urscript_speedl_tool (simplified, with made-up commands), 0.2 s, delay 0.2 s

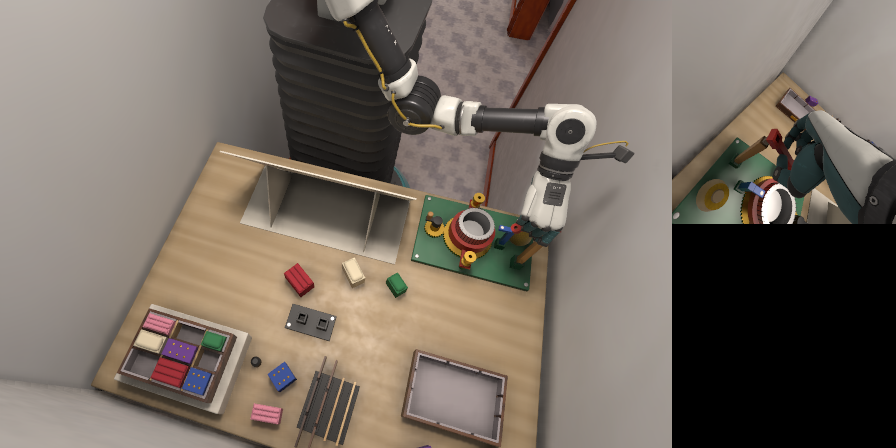R 407 753 352, 1 100 -1, -19 -1 -98, 2, tips 18 33 107, 19 56 107, 7 45 63, -10 43 56, -22 41 51. Base. Camera 953, 0 90 44, 100 1 0

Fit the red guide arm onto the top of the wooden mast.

speedl(in_tool([0.000, 0.000, 0.000, 0.00, 0.00, 0.00]), a=5)
rq_move(238)
set_thumb([0.000, -0.025, 0.005])
set_index([-0.004, 0.022, 0.005])
set_middle([0.000, 0.000, 0.000])
set_ring([0.000, 0.000, 0.000])
set_little([0.000, 0.000, 0.000])
set_base([0.000, 0.000, 0.00])
